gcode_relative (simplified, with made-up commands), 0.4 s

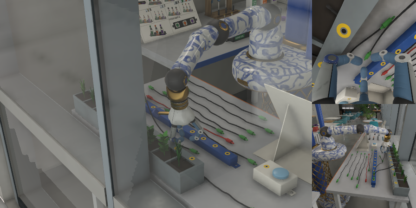R 644 182 63, -13 -2 -99, -98 -15 13, 27, tips 0 -13 127, 22 13 133, -22 13 132. Base. Camera 1570 1370 1013, -50 -73 -47, -81 58 -5

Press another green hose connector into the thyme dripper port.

G91 G1 X0.2 Y4.9 Z-2.7 A0.3 B1.3 C0.4 S44.6
M100 (thumb) 0.0 6.2 1.9
M100 (index) -3.0 -2.0 -0.1
M100 (middle) 3.0 -2.0 0.1
M100 (base) 1.4 -0.4 -0.3
